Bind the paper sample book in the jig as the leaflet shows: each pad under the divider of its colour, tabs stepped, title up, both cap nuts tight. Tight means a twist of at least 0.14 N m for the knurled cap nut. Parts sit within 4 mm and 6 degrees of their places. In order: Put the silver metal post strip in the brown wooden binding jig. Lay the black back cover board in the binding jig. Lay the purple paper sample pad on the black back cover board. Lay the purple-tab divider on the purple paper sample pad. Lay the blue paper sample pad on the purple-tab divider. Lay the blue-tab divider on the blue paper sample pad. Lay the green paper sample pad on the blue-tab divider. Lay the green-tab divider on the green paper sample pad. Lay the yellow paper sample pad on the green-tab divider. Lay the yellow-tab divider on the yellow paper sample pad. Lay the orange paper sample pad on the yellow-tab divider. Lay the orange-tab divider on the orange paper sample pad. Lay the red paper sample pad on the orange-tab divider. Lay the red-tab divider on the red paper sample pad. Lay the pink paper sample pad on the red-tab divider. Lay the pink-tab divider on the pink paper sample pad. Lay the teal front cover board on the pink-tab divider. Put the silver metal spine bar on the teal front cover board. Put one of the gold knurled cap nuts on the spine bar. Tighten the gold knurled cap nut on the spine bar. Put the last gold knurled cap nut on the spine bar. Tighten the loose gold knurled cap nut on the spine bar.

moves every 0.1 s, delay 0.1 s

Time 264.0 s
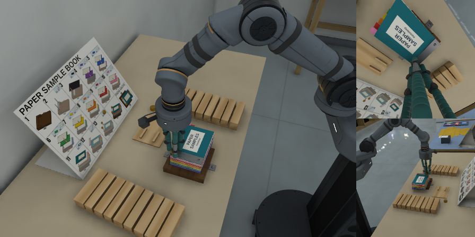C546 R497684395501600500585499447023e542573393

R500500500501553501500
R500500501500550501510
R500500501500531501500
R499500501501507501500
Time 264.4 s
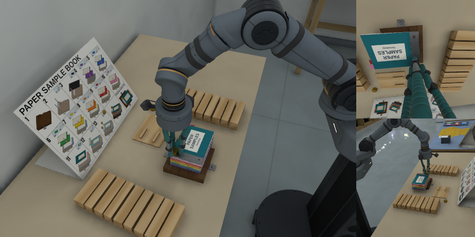C546 R497684395501600500523500403025e543575392

R500500500501478500500
R500500499500457499500
R500500499500448499500
R500500500500446500500
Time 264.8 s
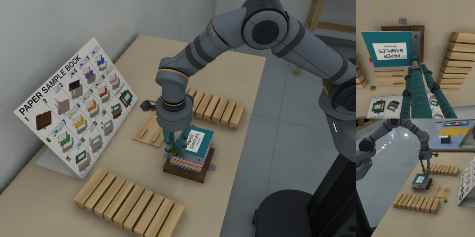C546 R497684395501600501544501410033e543574392

R500500500500446500500
R500500500500446499500
R500500500500447499500
R500500500500447499500
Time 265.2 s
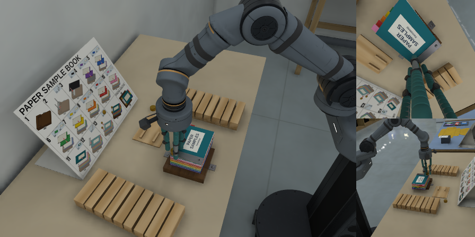C546 R497684395500600501596500471033e542573393

R500500500500447499500
R500500500500447499500
R500500500500447499500
R500500500500446499500
